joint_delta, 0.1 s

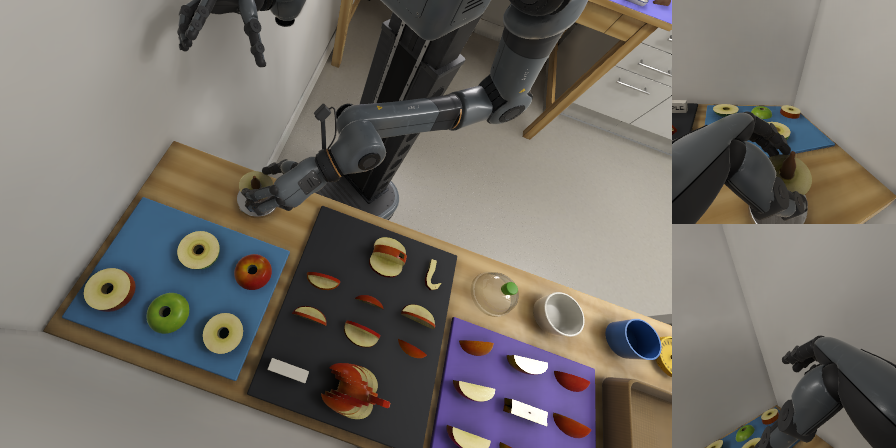R joints -35 32 -30 136 -78 -12 141, 399 -65 250, 56 74 -37, 81 -40 44, 96, tips 17 -13 122, 29 106 123, 6 107 125, -18 107 121. L joints -28 12 -28 122 -10 -29 68, 458 95 76, 38 -66 -64, -90 -43 -9, 56, tips 18 -9 124, 26 -78 125, 6 -85 125, -14 -43 57. Torso joints 758. Base. Camera 606 386 660, -34 -21 -92, -77 63 15

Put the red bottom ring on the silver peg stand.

R500499500500499500500500 L505509498454474543536485t500489500i500500500m500511499r500500500 B500500500
